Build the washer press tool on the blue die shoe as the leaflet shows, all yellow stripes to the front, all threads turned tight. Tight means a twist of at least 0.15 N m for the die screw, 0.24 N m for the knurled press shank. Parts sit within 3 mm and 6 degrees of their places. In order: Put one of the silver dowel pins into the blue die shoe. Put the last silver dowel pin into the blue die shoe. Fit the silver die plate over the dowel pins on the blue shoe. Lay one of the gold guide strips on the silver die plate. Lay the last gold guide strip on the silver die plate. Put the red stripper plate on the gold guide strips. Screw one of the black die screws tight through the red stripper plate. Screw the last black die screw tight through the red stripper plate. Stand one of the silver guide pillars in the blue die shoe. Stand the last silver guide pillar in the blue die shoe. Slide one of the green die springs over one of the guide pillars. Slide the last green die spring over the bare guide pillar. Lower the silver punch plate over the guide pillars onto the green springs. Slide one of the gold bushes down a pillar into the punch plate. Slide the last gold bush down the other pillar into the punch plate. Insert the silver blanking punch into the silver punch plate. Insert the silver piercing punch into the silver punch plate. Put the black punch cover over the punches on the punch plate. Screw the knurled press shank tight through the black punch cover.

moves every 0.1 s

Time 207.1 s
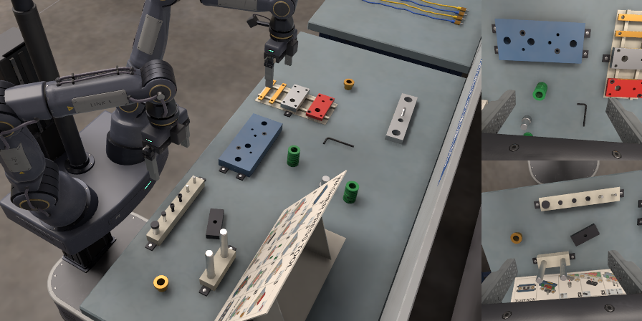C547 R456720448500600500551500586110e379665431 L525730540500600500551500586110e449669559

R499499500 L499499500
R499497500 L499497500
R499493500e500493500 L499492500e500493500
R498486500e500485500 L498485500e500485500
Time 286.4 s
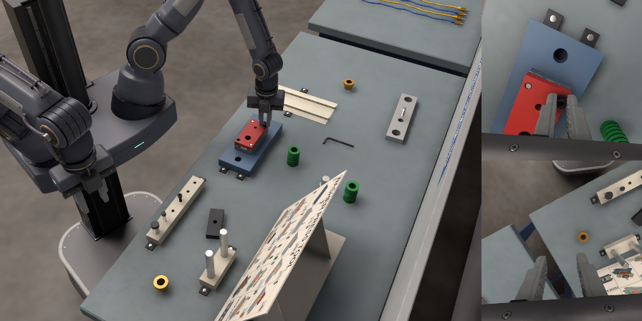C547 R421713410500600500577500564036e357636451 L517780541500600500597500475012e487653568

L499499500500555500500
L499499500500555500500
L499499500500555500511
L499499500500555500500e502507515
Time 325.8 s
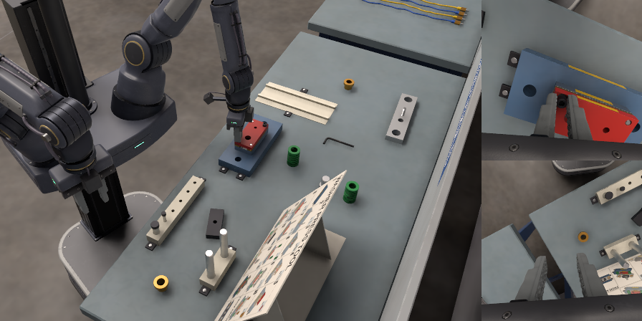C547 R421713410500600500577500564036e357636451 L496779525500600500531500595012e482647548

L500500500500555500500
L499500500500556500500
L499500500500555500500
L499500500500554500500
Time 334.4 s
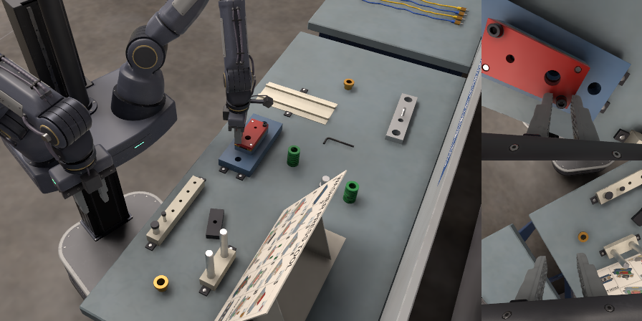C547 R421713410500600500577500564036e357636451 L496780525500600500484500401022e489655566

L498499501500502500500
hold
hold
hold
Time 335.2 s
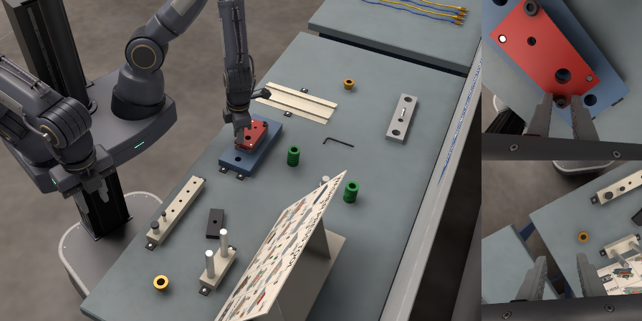C547 R421713410500600500577500564036e357636451 L496780525500600500537500407022e488653563

L499500500500446500500
L499499501500445500500e498496491
L499499501500445500500
L499499500500444500500
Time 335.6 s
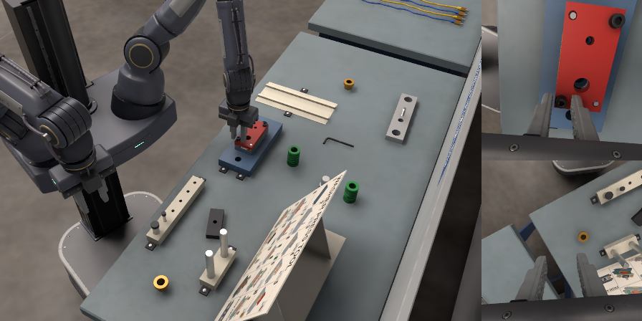C547 R421713410500600500577500564036e357635451 L496780525500600500594500465022e487651559

L499499500500445500500
L499499500500445500500
L499500500500445500500e497497489
L499500501500444500500
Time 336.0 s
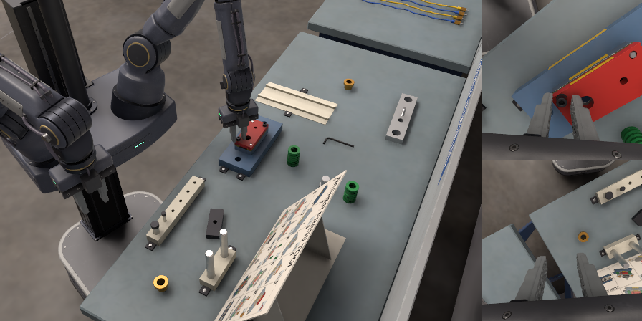C547 R421713410500600500577500564036e357636451 L496780525500600500588500547022e485649554

L499499501500446500500
L499499500500446500500
L499499500500444500500
L499500501500445500500
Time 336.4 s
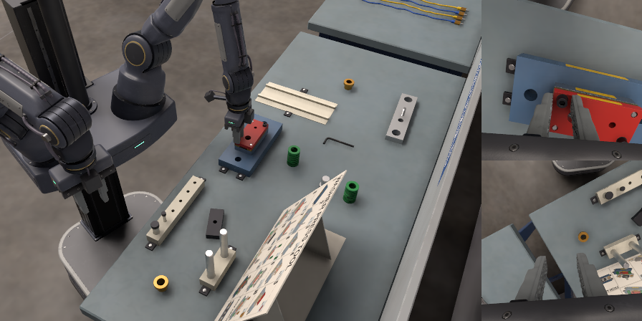C547 R421713410500600500577500564036e357636451 L496780525500600500524500597022e483647548

L499500501500446500500
L499499500500446500500e496498488
L499499500500445500500
L499499501500445500500
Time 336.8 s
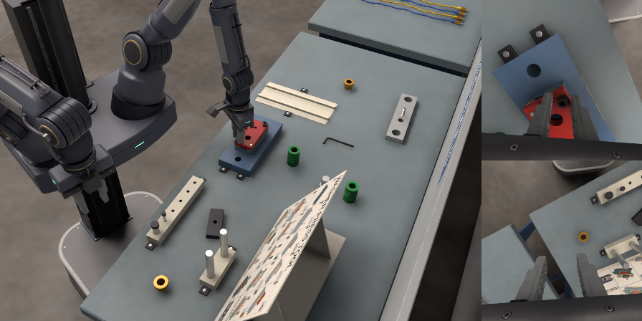C547 R421713410500600500577500564036e357636451 L496780525500600500445500583022e481646542

L499500500500445500500
L499500500500445500500
L500499501500446500500
L499499501500445500500
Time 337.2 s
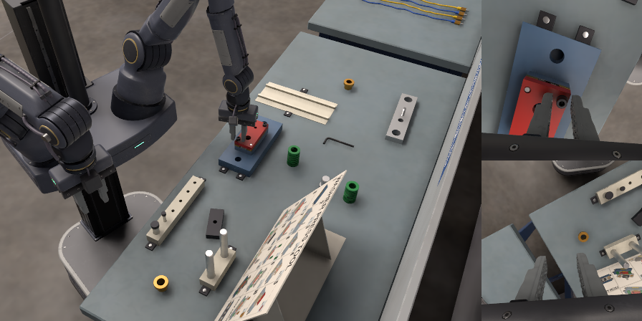C547 R421713410500600500577500564036e357636451 L496780525500600500401500515022e478645535

L499499500500445500500
L499499500500445500478
L499500500500446499500e496501487
L499500501500450499500
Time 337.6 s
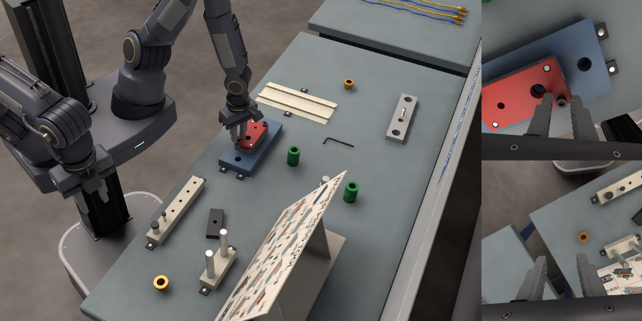C547 R421713410500600500577500564036e357635451 L496780525500600500423500436022e476645529

L499499501500469500500
hold
L499499501500499500500
hold
hold
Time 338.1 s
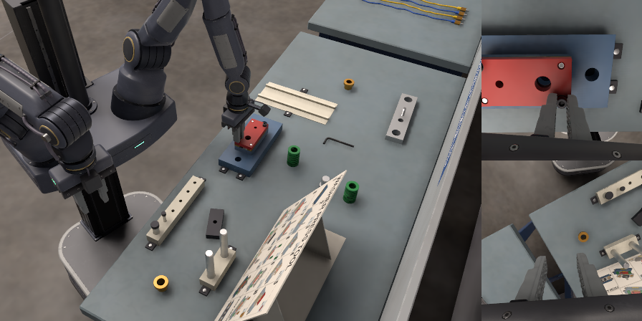C547 R421713410500600500577500564036e357635451 L496780525500600500444500417012e475645527

hold
L499499501500524500500
L499499501500547500500
L499499501500555500500
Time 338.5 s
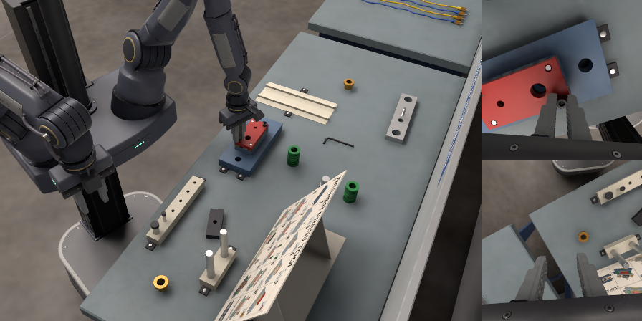C547 R421713410500600500577500564036e357635451 L496780525500600500414500450012e476645530

L499499501500555500500
L499499501500555500500
L499499501500555500500
L499499501500555500500e506501516
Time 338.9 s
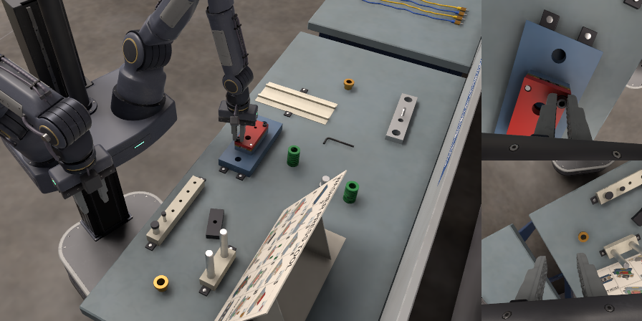C547 R421713410500600500577500564036e357635451 L496780525500600500402500520012e478645535

L499499501500555500500
L499499501500554500500
L500499501500555500500
L500499501500554500500
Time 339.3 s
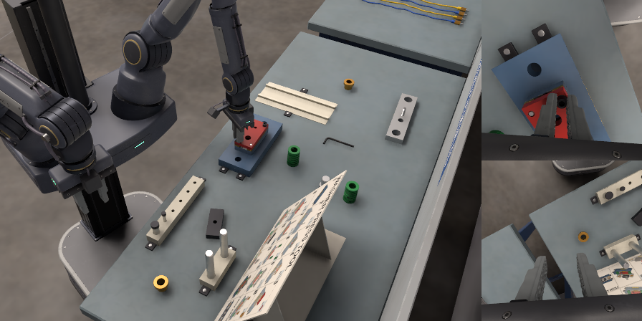C547 R421713410500600500577500564036e357635451 L496780525500600500460500591012e481646542

L500499501500555500500
L500499500500554500500e506504516
L500499500500555500500
L500499500500554500500
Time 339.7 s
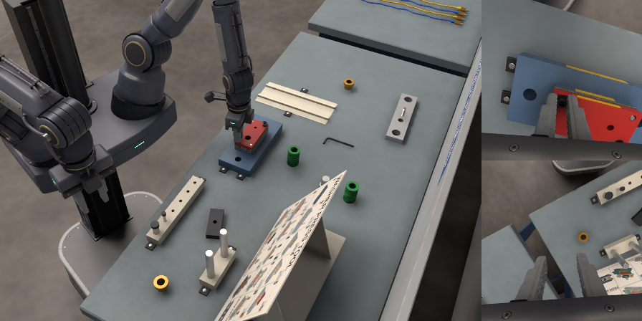C547 R421713410500600500577500564036e357636451 L496780525500600500540500592012e484647549

L500499500500555500500
L500500500499555500500
L500500500499554500500
L500499500499554499500
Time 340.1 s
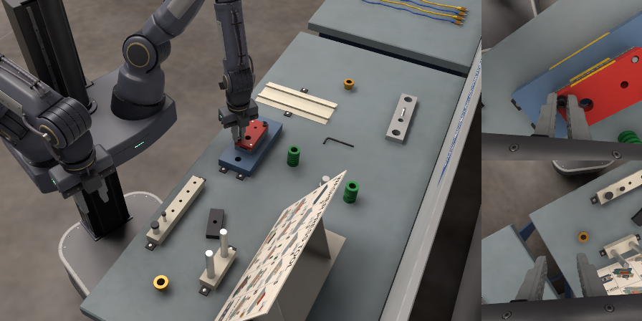C547 R421713410500600500577500564036e357636451 L496780525500600500595500532012e486649554

L500499500500556499500
L499499500500556500500e505506514
L499499500500555500500
L499499500499555500500
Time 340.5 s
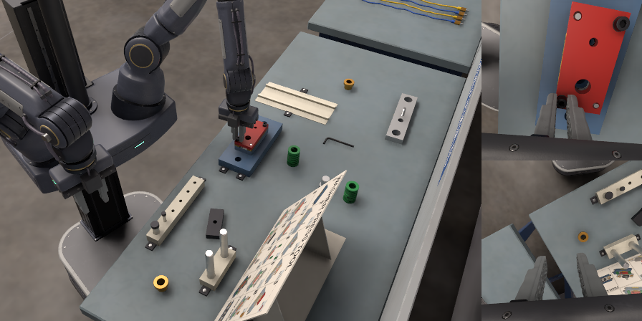C547 R421713410500600500577500564036e357636451 L496780525500600500587500451012e488652560

L499499500499555500500
L499499500500556500500
L499499500500555500511
L499499500500555500500
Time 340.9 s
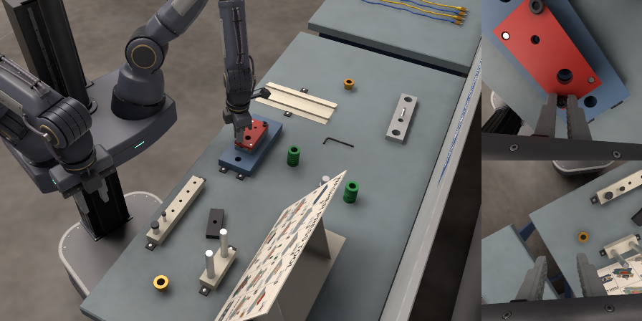C547 R421713410500600500577500564036e357636451 L496780525500600500521500402012e489654564

L499499500500552500500
L499499500500531500500
hold
hold
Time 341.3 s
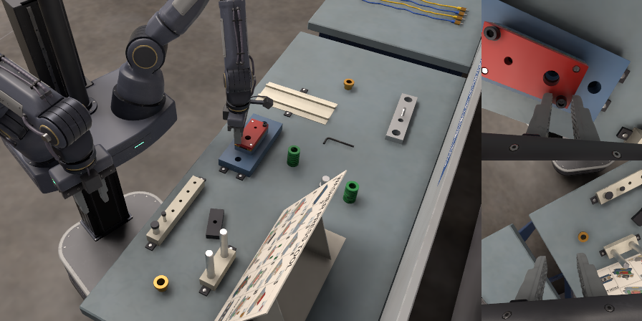C547 R421713410500600500577500564036e357636451 L496780525500600500483500402023e490655566

L499500501500500500500
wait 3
L499499500500477500500e500499499
L499499500500454500500
L499499500500445499500
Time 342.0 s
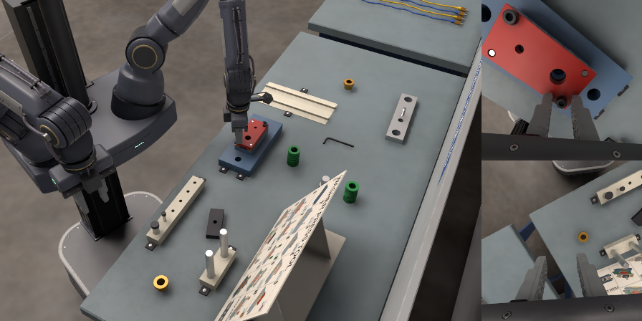C547 R421713410500600500577500564036e357635451 L496780525500600500517500401023e489654565

L499499500500445499500
L499499501500445500500
L499500501499446500500
L499500500500445500500
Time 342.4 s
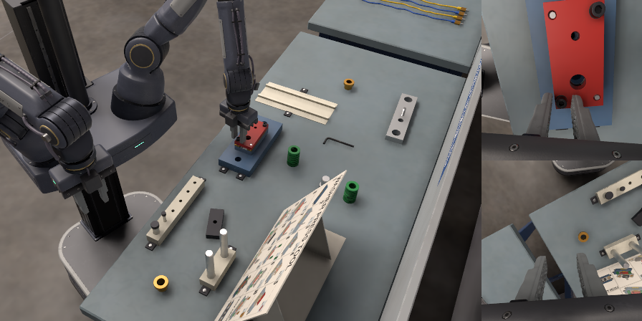C547 R421713410500600500577500564036e357636451 L496780525500600500584500446023e488652560

L499499500500445500500e498497491
L499499500500445500500
L499499501500444500500
L499499501500444500500
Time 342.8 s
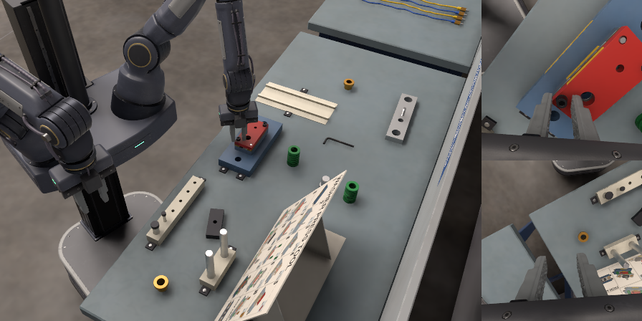C547 R421713410500600500577500564036e357635451 L496780525500600500597500526023e486650556

L499499500500445500500
L499500500500446500500
L500500500500445500500
L499499501500445500500
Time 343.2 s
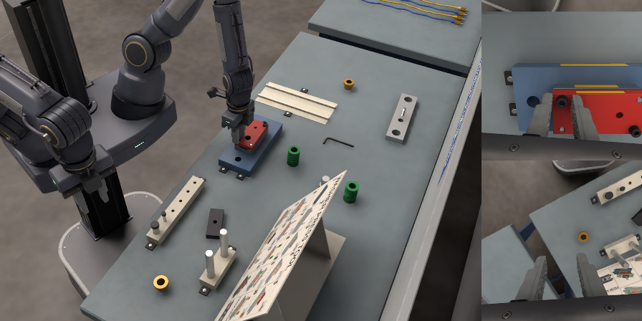C547 R421713410500600500577500564036e357635451 L496780525500600500546500589023e484648550

L499499501500445500500e495497488
L499499500500445500500
L499499500500446500500
L499500500500447500500
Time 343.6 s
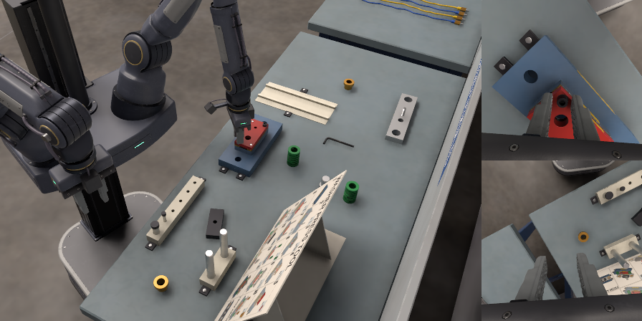C547 R421713410500600500577500564036e357636451 L496780525500600500464500593023e482646544

L499500501500446500500
L499499501500446500500
L499499500500446500500e496499488
L499500500500446500500
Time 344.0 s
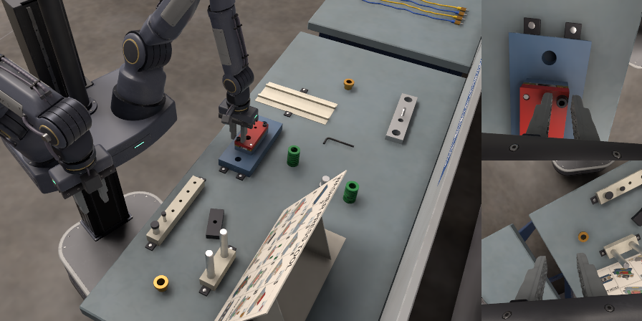C547 R421713410500600500577500564036e357636451 L496780525500600500407500537023e479646538

L499500501500446500500
L499499501500446500500
L499499501500446500478
L499499500500446500500
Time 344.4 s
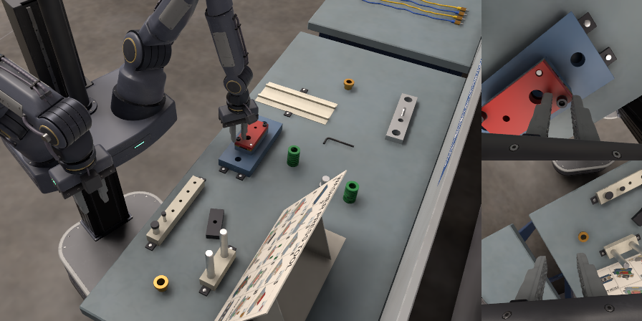C547 R421713410500600500577500564036e357636451 L496780525500600500410500457023e477645532

L499500500500449500500e495501486
L499500500500469500500
L499500501500490500500
hold
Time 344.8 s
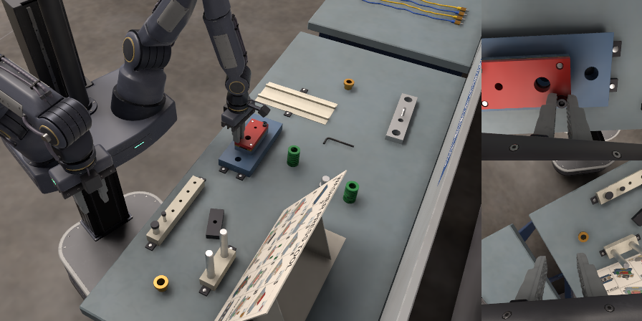C547 R421713410500600500577500564036e357636451 L496780525500600500441500419012e476646528

hold
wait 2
L499500501500523500500
L499500501500546500500
L499500501500554500500e507500514
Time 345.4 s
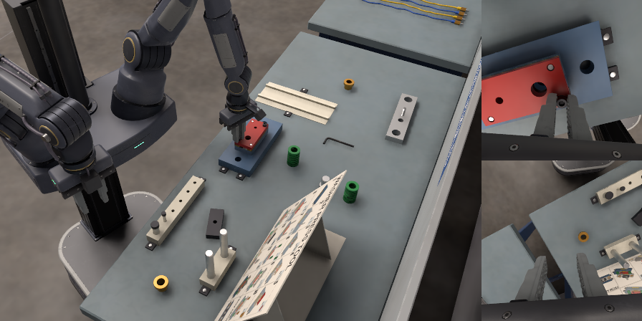C547 R421713410500600500577500564036e357636451 L496780525500600500417500444012e477645530

L499500501500554500500
L499500501500554500500
L499500501500555500500
L499500501500556500500
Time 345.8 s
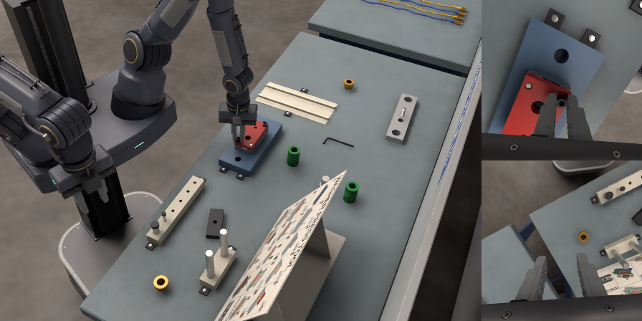C547 R421713410500600500577500564036e357635451 L496780525500600500403500523012e479645536

L499500501500554500500e506502516
L499500501500553500500
L499500501500554500500
L500500501500555500500
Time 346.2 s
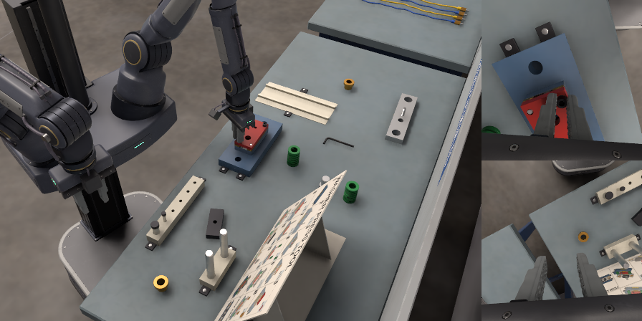C547 R421713410500600500577500564036e357636451 L496780525500600500452500588012e481646543

L500500500500554500500
L500500500500555500500
L500500500500554500500
L499500500500554500500
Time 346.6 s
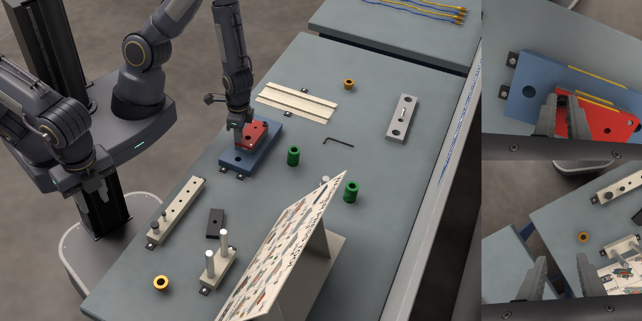C547 R421713410500600500577500564036e357636451 L496780525500600500532500595012e484648548

L499500500500555500500e507505517
L499500500500555500500
L499500500499556500500
L499500500500557500500
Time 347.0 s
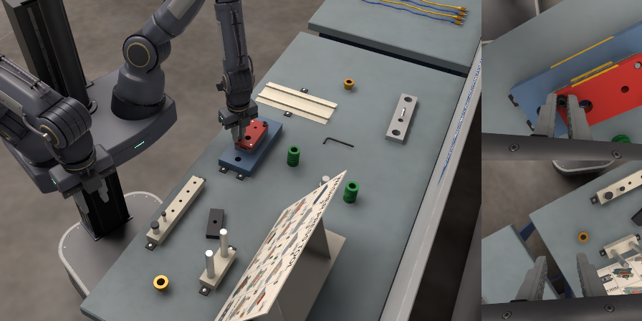C547 R421713410500600500577500564036e357636451 L496780525500600500587500550013e486650555

L499500501500555500500
L499500500500555500500
L499500501500555500500
L499500500500556500500
